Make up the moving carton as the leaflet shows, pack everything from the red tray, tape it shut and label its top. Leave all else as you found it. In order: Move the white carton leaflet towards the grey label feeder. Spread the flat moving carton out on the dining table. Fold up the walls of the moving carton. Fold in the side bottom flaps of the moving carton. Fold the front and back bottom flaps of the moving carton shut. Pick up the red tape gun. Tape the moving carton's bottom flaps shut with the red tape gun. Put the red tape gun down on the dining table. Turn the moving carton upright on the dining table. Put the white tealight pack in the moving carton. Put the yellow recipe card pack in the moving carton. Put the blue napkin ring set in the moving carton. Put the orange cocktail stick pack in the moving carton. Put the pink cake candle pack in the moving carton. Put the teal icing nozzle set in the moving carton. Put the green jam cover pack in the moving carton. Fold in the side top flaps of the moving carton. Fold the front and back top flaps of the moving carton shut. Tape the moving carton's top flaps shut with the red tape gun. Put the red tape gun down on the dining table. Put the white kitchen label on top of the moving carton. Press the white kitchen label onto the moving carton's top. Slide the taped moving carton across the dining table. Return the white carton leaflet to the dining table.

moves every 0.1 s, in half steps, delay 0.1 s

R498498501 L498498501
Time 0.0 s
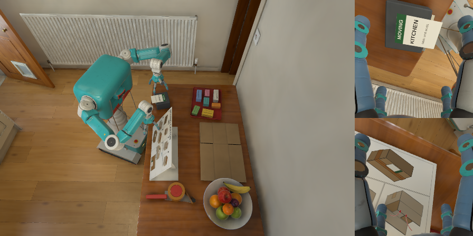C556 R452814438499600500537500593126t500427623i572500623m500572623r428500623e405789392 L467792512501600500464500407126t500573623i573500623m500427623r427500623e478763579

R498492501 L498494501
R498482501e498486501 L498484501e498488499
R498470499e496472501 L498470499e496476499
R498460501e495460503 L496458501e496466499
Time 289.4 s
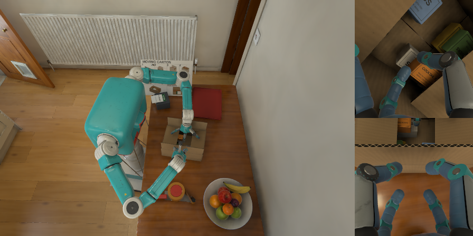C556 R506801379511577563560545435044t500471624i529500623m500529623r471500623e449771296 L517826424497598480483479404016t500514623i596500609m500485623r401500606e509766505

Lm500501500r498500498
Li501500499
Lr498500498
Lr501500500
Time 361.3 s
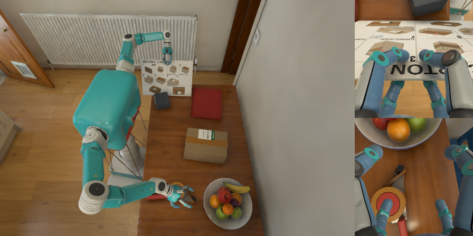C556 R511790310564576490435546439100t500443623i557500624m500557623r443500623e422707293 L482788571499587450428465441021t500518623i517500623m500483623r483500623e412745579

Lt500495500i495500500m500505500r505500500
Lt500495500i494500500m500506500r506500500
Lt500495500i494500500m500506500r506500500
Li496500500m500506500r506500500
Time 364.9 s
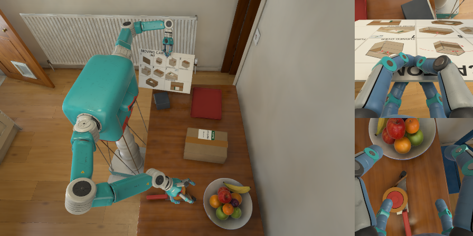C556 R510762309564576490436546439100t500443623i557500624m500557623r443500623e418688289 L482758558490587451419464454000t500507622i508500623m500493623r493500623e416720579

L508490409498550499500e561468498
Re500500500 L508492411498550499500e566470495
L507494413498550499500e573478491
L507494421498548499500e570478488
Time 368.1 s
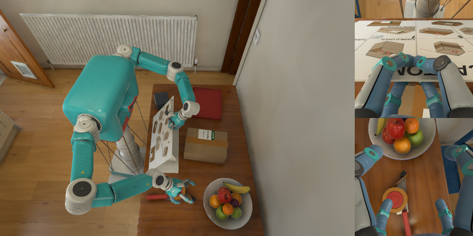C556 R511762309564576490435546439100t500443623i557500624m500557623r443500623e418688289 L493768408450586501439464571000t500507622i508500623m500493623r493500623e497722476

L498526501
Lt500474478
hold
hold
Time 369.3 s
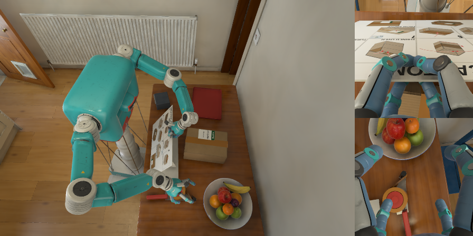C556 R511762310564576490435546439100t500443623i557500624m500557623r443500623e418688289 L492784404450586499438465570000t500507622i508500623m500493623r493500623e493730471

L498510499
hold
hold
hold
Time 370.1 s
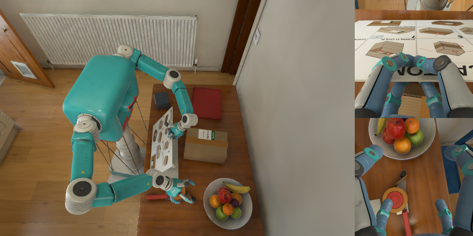C556 R511762310564576490436546439100t500443623i557500624m500557623r443500623e418688289 L492788404450586499438465570000t500507622i508500623m500493623r493500623e492731470

L498496499
L499496502
Lt500474479i461499456m500539454r539499454
hold
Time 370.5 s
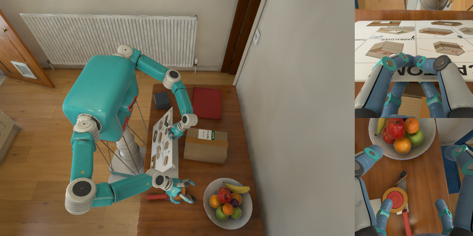C556 R511762309564576490435546439100t500443623i557500624m500557623r443500623e418688289 L492788404450586499438465570000t500507622i508500623m500493623r493500623e492731470

hold
hold
L500498500
L500500500t500480486i466499469m500533468r534499468
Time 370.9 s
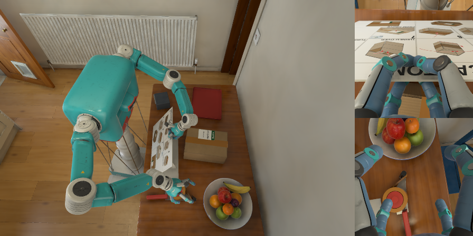C556 R511762310564576490436546439100t500443623i557500624m500557623r443500623e418688289 L492788404450586499438465570000t500507622i508500623m500493623r493500623e492731470

Lt500493496i486500492m500514492r514500492
Lt500501500i501500500m500499500r499500500
Lt500502500i502500500m500498500r498500500
Lt500502499i503500499m500497499r497500499
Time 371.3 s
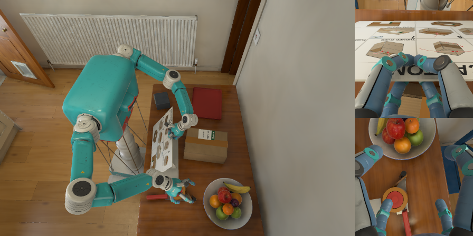C556 R510762310564576490436546439100t500443623i557500624m500557623r443500623e418688289 L492788404450586499438464570004t500509623i509500624m500492623r492500624e492731470

Lt500503499i503500499m500496499r496500499
Lt500513500i513500500m500486500r486500500
Lt500518500i517500499m500483500r483500500
Lt500515500i516500499m500488500r488500500
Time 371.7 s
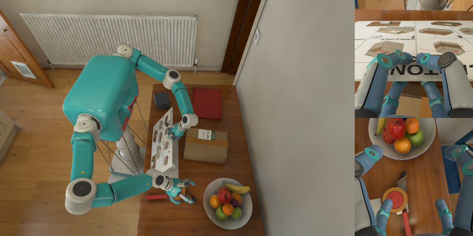C556 R510762310564576490436546439100t500443623i557500624m500557623r443500623e418688289 L492788404450586499438464570021t500518622i517500623m500484622r484500623e492731470

Lt500504500i506500500m500494500r494500500
Lt500498501i500500501
Lm500500501
hold
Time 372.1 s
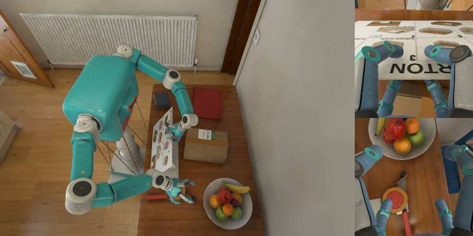C556 R511762310564576490436546439100t500443623i557500624m500557623r443500623e418688289 L492788404449586499438464570037t500526623i526500623m500475622r475500623e492731470

hold
hold
L515468500t500504500i504500500m500496500r496500500
L531436500t500512500i512500500m500488500r488500500
L532422503
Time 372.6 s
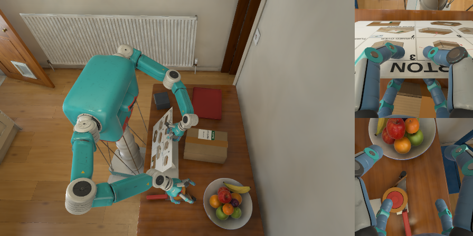C556 R511762310564576490436546439100t500443623i557500624m500557623r443500623e418688289 L495784404450586499438464570041t500527623i527500623m500473623r473500623e493728469

L521424506
L500432523
L476442543
L461456558
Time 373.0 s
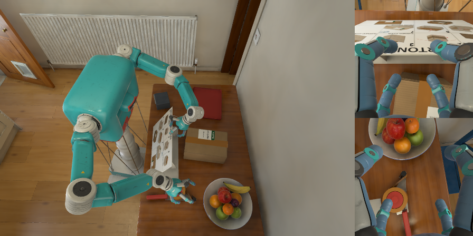C556 R511762309564576490436546439100t500443623i557500624m500557623r443500623e418688289 L497769407450586499438465570060t500537623i537500623m500464623r463500623e497721476

L454466562502500501500
L452470562
L450470561
L450470563
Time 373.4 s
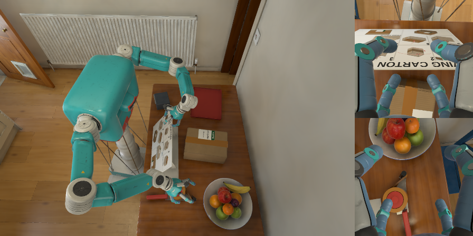C556 R511762309564576490436546439100t500443623i557500624m500557623r443500623e418688289 L488762420450587500438465570060t500537623i537500623m500463623r463500623e500721493

L455474558
L472482536500502500500
hold
L498498499
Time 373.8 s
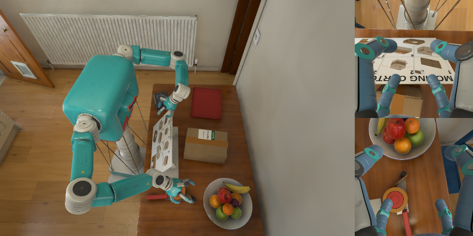C556 R510762310564576490436546439100t500443623i557500624m500557623r443500623e418688289 L480757430450587500438465570060t500537623i537500623m500463623r463500623e500720501

hold
hold
hold
hold
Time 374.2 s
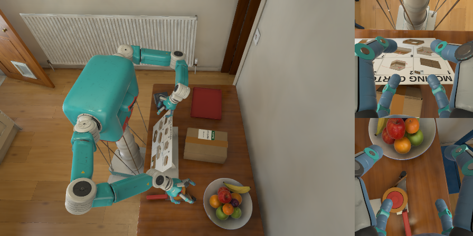C556 R511762310564576490436546439100t500443623i557500624m500557623r443500623e418688289 L481758430450587500438465570060t500537623i537500623m500463623r463500623e500720501

hold
hold
hold
hold
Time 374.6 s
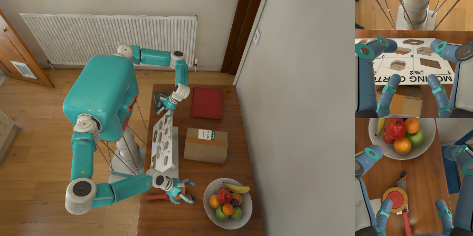C556 R511762310564576490436546439100t500443623i557500624m500557623r443500623e418688289 L481758430450587500438464570060t500537623i537500623m500463623r463500623e500720501

hold
hold
hold
hold
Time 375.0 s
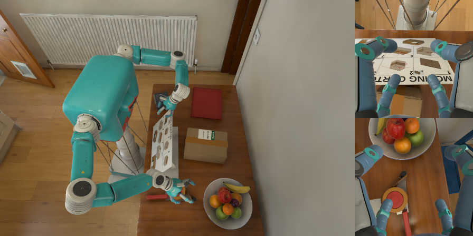C556 R511762310564576490436546439100t500443623i557500624m500557623r443500623e418688289 L481758430450587500438464570060t500537623i537500623m500463623r463500623e500720501

done
